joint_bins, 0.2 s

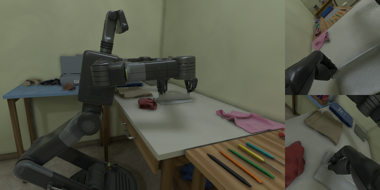R joints 107 11 -92 93 110 -59 -24, 413 118 876, 1 -7 -100, -22 97 -7, 0, tips 16 40 126, 22 54 126, 6 52 127, -11 43 120, -27 49 109. L joints 103 35 -90 64 121 -67 -54, 631 157 874, 1 -4 -100, -23 97 -4, 0, tips 14 -46 123, 22 -50 125, 4 -46 124, -13 -47 122, -28 -49 110. Torso joints 172. Base. Camera 105 -900 1139, 17 95 -26, 99 -17 4

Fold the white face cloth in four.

132 122 135 122 132 123 130 0 128 128 128 128 128 128 128 128 128 128 128 128 128 128 128 132 134 132 128 133 121 125 0 128 128 128 128 128 128 128 128 128 128 128 128 128 128 128 128 128 128 128
